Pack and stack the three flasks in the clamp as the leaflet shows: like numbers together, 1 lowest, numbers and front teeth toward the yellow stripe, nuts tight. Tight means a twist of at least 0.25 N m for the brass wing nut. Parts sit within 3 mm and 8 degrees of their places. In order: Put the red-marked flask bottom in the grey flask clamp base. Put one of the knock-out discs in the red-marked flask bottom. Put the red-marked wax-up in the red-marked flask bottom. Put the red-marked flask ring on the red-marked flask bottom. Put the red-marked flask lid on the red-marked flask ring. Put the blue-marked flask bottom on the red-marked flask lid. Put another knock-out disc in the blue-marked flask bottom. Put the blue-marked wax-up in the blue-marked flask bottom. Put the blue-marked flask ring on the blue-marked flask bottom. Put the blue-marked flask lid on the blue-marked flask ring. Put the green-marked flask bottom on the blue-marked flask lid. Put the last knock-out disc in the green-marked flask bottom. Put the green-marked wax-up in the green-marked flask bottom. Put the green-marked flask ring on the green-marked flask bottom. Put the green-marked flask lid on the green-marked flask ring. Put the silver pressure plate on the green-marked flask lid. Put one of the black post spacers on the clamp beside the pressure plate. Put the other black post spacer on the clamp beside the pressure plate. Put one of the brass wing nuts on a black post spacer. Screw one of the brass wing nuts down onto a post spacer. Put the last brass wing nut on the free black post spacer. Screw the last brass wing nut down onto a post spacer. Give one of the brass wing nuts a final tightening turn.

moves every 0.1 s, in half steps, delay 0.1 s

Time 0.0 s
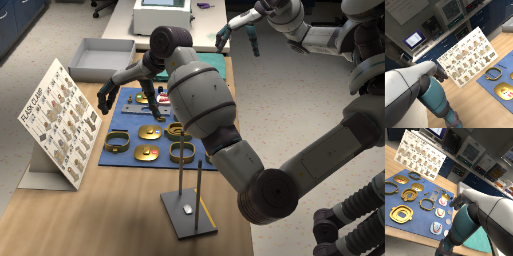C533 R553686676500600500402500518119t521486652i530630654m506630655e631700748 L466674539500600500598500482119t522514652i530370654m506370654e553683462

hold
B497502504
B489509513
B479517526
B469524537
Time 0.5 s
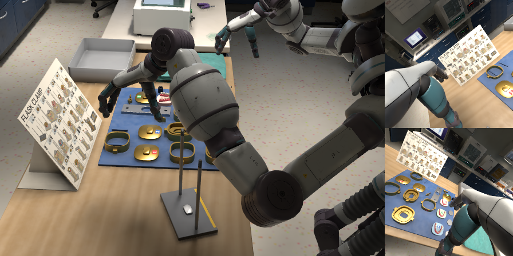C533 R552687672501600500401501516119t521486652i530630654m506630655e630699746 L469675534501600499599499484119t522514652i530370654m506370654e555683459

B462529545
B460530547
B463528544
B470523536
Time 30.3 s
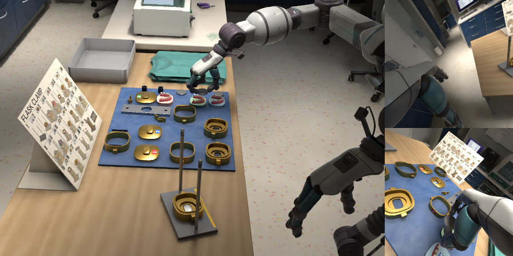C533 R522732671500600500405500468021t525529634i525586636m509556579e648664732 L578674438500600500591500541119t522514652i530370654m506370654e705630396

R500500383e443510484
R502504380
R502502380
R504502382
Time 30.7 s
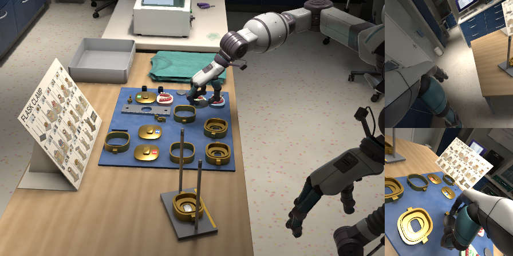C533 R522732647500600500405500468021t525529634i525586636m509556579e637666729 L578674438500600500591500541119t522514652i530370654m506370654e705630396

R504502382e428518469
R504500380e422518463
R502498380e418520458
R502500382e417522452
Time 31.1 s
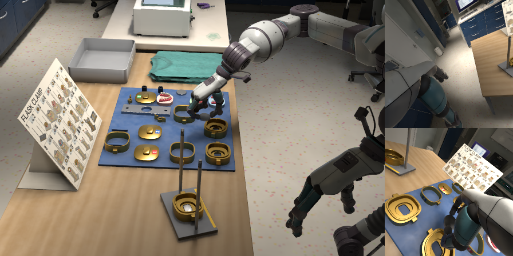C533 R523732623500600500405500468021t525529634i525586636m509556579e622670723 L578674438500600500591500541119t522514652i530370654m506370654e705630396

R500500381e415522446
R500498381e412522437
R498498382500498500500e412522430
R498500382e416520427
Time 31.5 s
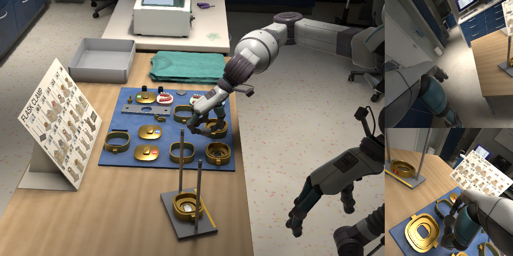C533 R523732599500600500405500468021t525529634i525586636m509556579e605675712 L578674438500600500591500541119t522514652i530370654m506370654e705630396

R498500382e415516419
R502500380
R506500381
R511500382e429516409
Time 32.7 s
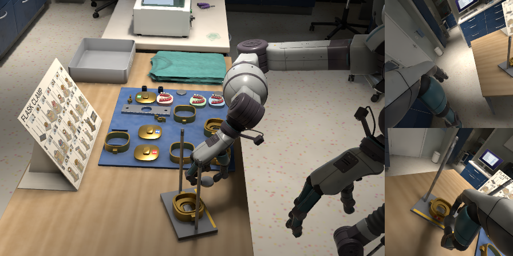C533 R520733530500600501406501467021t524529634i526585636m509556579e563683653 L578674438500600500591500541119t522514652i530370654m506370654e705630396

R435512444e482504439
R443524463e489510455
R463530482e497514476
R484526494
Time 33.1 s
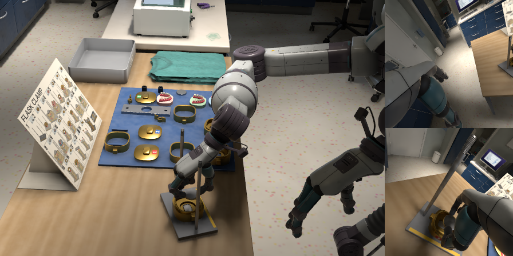C533 R510737521501600501406501467021t524529634i526585636m509556579e561685643 L578674438500600500591500541119t522514652i530370654m506370654e705630396

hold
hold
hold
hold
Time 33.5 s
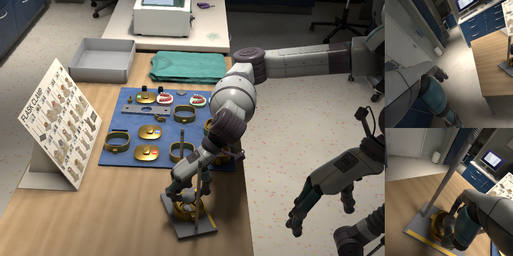C533 R509739521500600500406500467021t524529634i526585636m509556579e561686643 L578674438500600500591500541119t522514652i530370654m506370654e705630397

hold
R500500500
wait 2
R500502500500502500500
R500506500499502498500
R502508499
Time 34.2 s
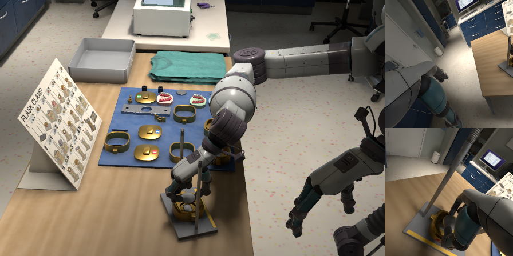C533 R509739521500600500405500468021t524529634i526585636m509556579e561686643 L578674438500600500591500541119t522514652i530370654m506370654e705630397

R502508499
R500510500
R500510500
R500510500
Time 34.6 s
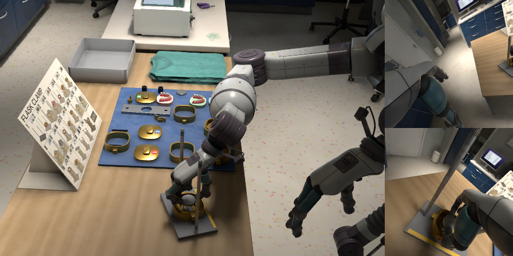C533 R509742521501600500405501468021t524529634i526585636m509556579e561688643 L578674438500600500591500541119t522514652i530370654m506370654e705630397

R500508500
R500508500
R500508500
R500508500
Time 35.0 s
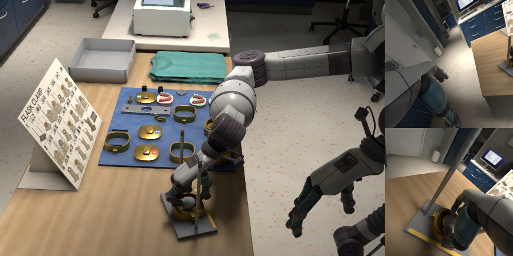C533 R509743521501600500405500468021t524529634i526585636m509556579e561688643 L578674438500600500591500541119t522514652i530370654m506370654e705630397

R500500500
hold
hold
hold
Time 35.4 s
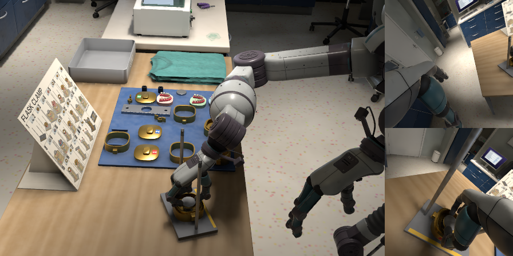C533 R509743521501600500405501468021t524529634i526586636m509556579e561689642 L578674438500600500591500541119t522514652i530370654m506370654e705630397

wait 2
Rt500506498i500495498
Rt500499500i500499500
Ri500501500
hold
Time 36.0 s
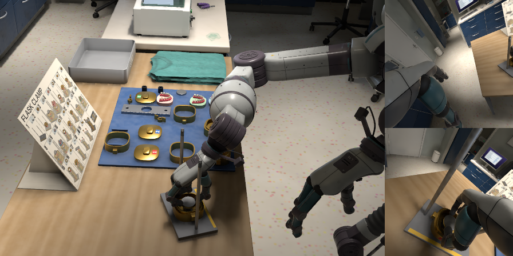C533 R509743521501600500405501468021t524529634i525586636m509556579e561689642 L578674438500600500591500541119t522514652i530370654m506370654e705630397

Rt500498500i500502500
Ri500502500
Rt500497500i500502500
Rt500497500i500502500
R500492500
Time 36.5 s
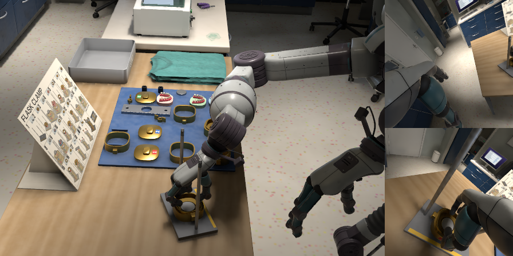C533 R509743521501600500405500468024t524527634i526588636m509556579e561689643 L578674438500600500591500541119t522514652i530370654m506370654e705630397

R500474500t500498501
R500458500t500500501i499502500m500499503
R500448500t500502500i499500500m500498508
R500458500m500498509
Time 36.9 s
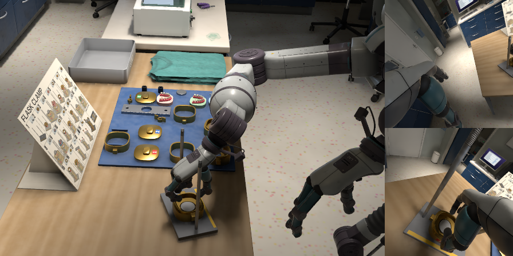C533 R509736521500600500405500468026t524526634i525590636m509555582e561686643 L578674438500600500591500541119t522514652i530370654m506370654e705630397

R500478500i500499499m500499509
Rt500501499m499500506
Rm499500504
hold
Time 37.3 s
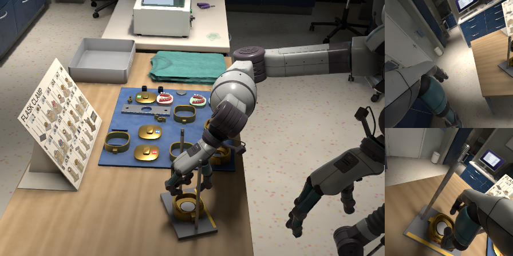C533 R509733521500600500405500468023t524527633i525588635m508554592e560684643 L578674438500600500591500541119t522514652i530370654m506370654e705630397

Rm500500501
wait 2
Rt500499502i499502503
Rt501494510i498510512m500500501
Rt501479519i497525519
Rt499467518i497532515
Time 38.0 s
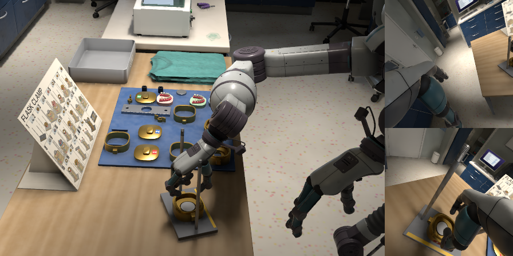C533 R509733521500600500405500468036t525521643i523600648m508554593e560684643 L578674438500600500591500541119t522514652i530370654m506370654e705630397

Rt500466509i499526506
Rt497478500
Ri501507499
hold
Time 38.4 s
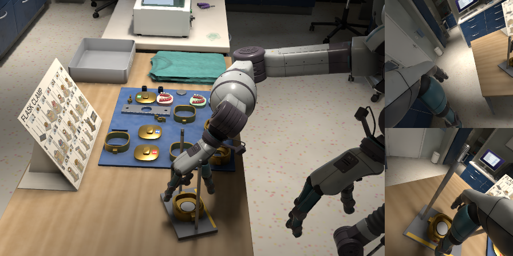C533 R509733521500600500405500468081t523488653i521626654m508554593e560684643 L578674438500600500591500541119t522514652i530370654m506370654e705630397

hold
hold
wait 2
R518492511t499507501i499497501e502490514
R536486523501500502500t499511501i499493501e505488530
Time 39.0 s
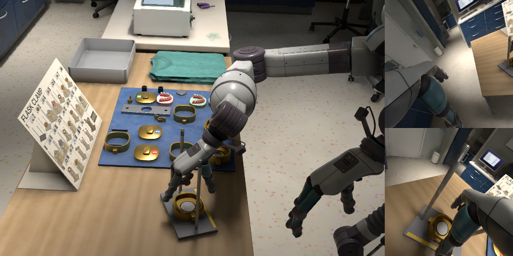C533 R509733521500600500405500468084t522487652i522627654m508554593e560684643 L578674438500600500591500541119t522514652i530370654m506370654e705630397

R553484538t499513501i499490501e512494547
R563492550500502500500t500512500i500490500e517502556
R565494562500502500500t500511500i500494499e523502568
R561498571500502500500t500511500e528502573
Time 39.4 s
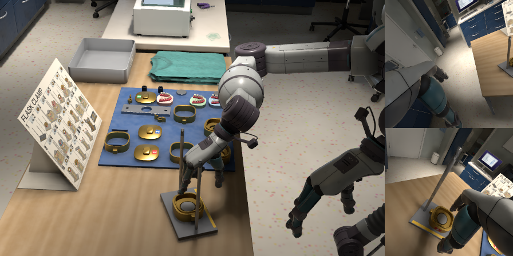C533 R521730529499600499405499469061t521502653i521613657m508554593e564683655 L578674438500600500591500541119t522514652i530370654m506370654e706630397

R548498577500502500500t500511500i500497499e532498578
R535496583500504500500t500512500i500494499e536494579
R519498592502504499500t500510500i500491499e542496584
R507496600502504499500t500510500i500490500e547490588
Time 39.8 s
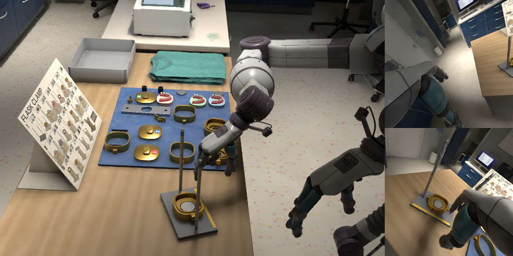C533 R530729545498600499405497470045t521515653i521607655m508554593e571683671 L578674438500600500591500541119t522514652i530370654m506370654e706630397

R495498608500506500500t500509500i500490500e555488592
R485496611500506500500t500508500i500489500e559484591
R477496611500506500500t500508500i501489500e561484586
R471498611500506500500t500508500i501489500e563484579
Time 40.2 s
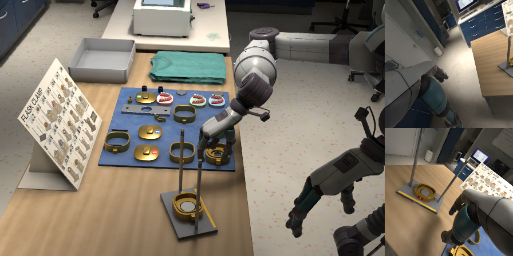C533 R528729567497600499404497474028t521526653i521595654m508554593e583680690 L578674438500600500591500541119t522514652i530370654m506370654e706630397

R466498610500506500500t500509500i501489500e564484573
R466498610500506500500t500509500i501488500e564482567
R466498608500506500500t500502499i500497499m500500499e563482563
R466496608501506502500t500499500i500501500m500501500e563482558
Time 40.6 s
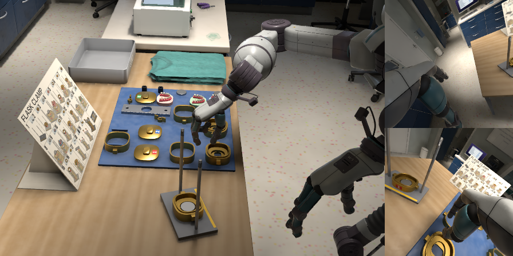C533 R521728590497600499403497478011t521536653i523581655m508554593e596677705 L578674438500600500591500541119t522514652i530370654m506370654e706630397

R466498608501506502500t500501500i500499500e562484553
R466496608501506502500e560484547
R468498608500506500500t500504500e559486545
R468498610500506500500e556484540
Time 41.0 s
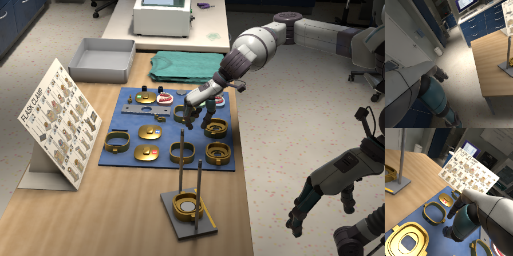C533 R515728609496600499402496481011t521536653i523581655m508555593e605674712 L578674438500600500591500541119t522514652i530370654m506370654e706630397

R468500610500506500500t501509498i501492498m500500497e552486535
R466498610499506502500t500501500i500498500m500499500e551486531
R466500608499508502500t501504499i501496499m500499499e545488526
R468502608501508502500t499496501i499504501m500500502e540490521
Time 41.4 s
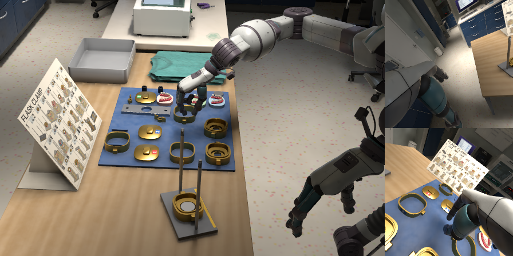C533 R508728631496600499401496485002t522542652i524575654m508555591e616671720 L578674438500600500591500541119t522514652i530370654m506370654e706630397

R468502608501506502500i500502501e535488519
R466500608501506502500
R466500608501506502500
R466498608501506502500t500499500
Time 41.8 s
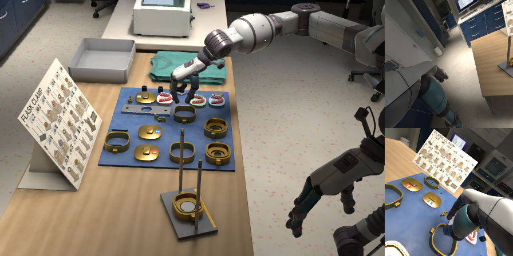C533 R500728656495600499401495491007t521539653i524578655m508555593e625669724 L578674438500600500591500541119t522514652i530370654m506370654e706631397

R468500608501506502500
R468502608501506502500
R470512601501506502500e512496505
R472520588501506502500e507498502
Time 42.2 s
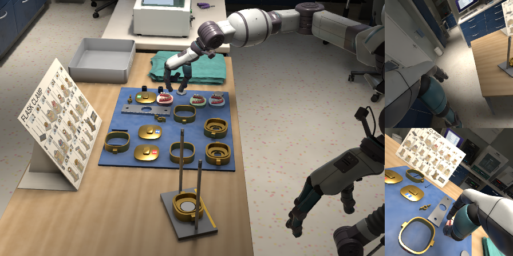C533 R494728676494600500400494494008t521538653i524578655m508555593e627669725 L578674438500600500591500541119t522514652i530370654m506370654e706631397

R482528558e504502501
R492532528
R498522507
hold
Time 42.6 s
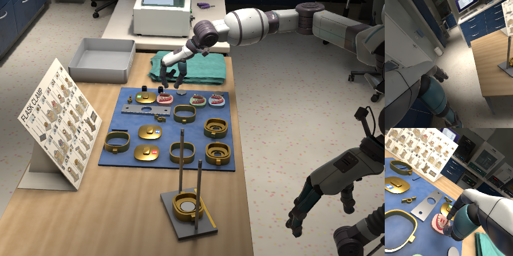C533 R490733689494600500400494497008t521538653i524578655m508555593e628669725 L578674438500600500591500541119t522514652i530370654m506370654e705630397

hold
hold
hold
R496514499
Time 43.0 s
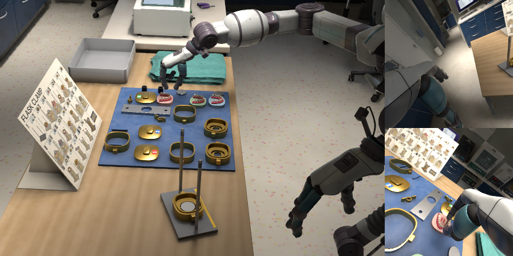C533 R490734689493600500400493497008t521538653i524578655m508555593e628669725 L578674438500600500591500541119t522514652i530370654m506370654e705630397

R493528498500498500500
R496540499
R498540501
R500536500
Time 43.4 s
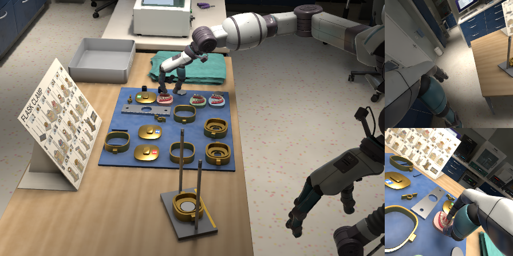C533 R489741689494600500400494496008t521538653i524578655m508555593e626672725 L578674438500600500591500541119t522514652i530370654m506370654e705630397

R500528500
R500516500
hold
hold
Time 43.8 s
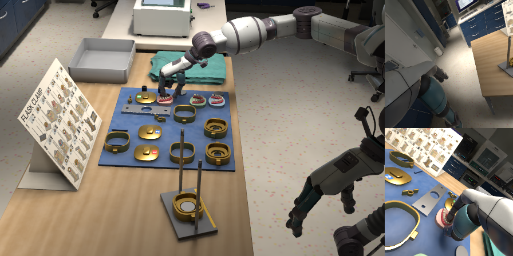C533 R489744689493600500400493496008t521538653i524578655m508555593e626673724 L578674438500600500591500541119t522514652i530370654m506370654e705630397

R500504500
Rt500501500i500498500
R500502500t500505500i500495500
hold
R500502500i500494500
Ri501494500
Rt500499500i501493500
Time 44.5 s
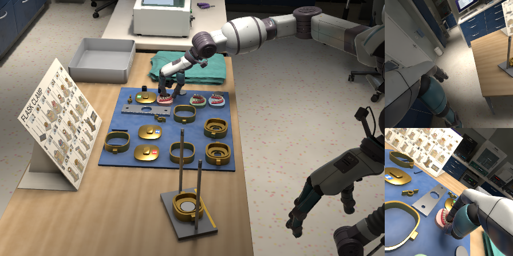C533 R489744688493600500400493496002t521542653i524575655m508555593e626673724 L578674438500600500591500541119t522514652i530370654m506370654e705630397

Ri501492500
Rt501503499i501495498
Rt501508498i501492497m500500498
Rt501514496i502489495m500499496
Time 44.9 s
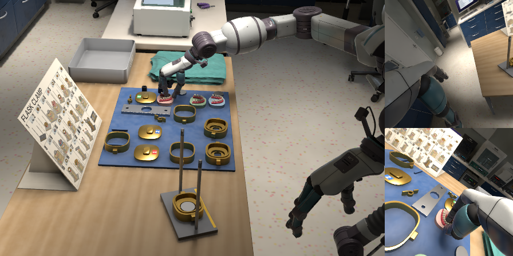C533 R489744688493600500400493496000t521541653i525569655m508555593e626673724 L578674438500600500591500541119t522514652i530370654m506370654e705630397

Rt501515496i502487495
R500502500500500500500t502514496m500500496
Rm500500496
Rm500500496
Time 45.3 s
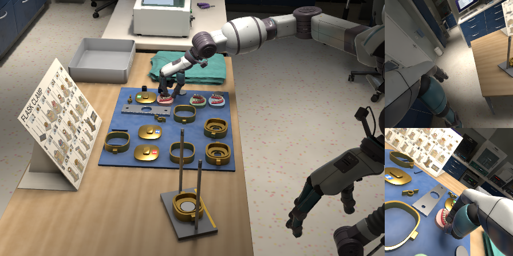C533 R489744688493600500400493496000t521543653i525568655m508554589e626673724 L578674438500600500591500541119t522514652i530370654m506370654e705630397

Ri502488496m500500496
hold
Rm500500496
R500498500
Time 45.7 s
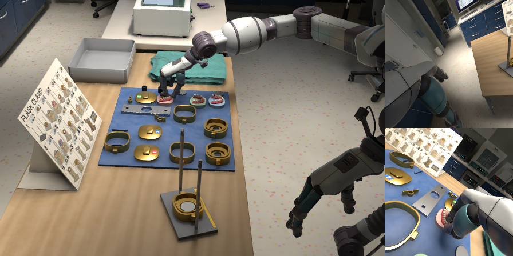C533 R489744688493600500400493496000t521543653i525568655m508554584e626673724 L578674438500600500591500541119t522514652i530370654m506370654e705630397

R501484498m500500496
R502464493
R507438475500498500500
R515426452500496500500m500502498e501476504
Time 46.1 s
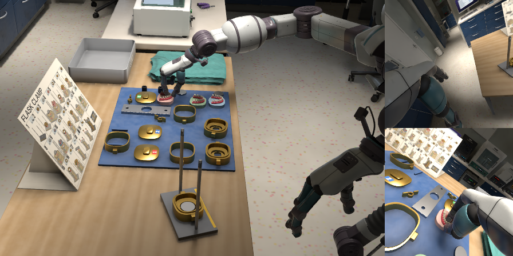C533 R489741688493600500400493496000t521543653i525568655m509554580e627672725 L578674438500600500591500541119t522514652i530370654m506370654e705630397

R519434425501494502500e499476502
R524452407501492502500
R527472394500492500500
R528480391498492501500
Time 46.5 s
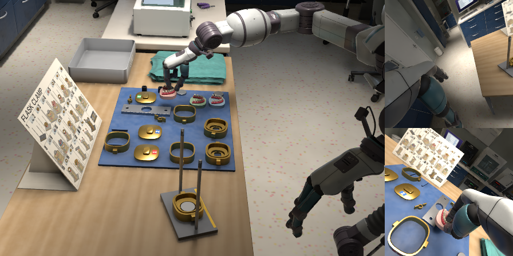C533 R493728674492600500401492492000t521543653i525568655m509556578e627668725 L578674438500600500591500541119t522514652i530370654m506370654e705631397

R528488391498492501500
R528492391500492500500
R527496389500494500500e468506484
R529498389500494500500e466502483
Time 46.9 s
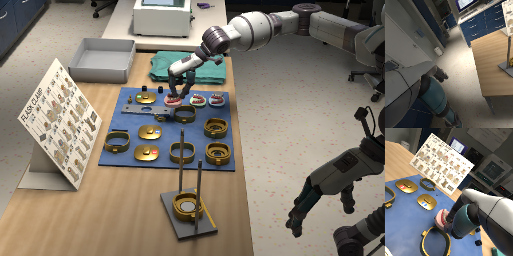C533 R499725649491600499401491486000t521544653i525568655m509556578e621670723 L578674438500600500591500541119t522514652i530370654m506370654e705631397

R529498389500494500500
R529498389500492500500
R527498389498492501500
R528498391498494501500e451512469
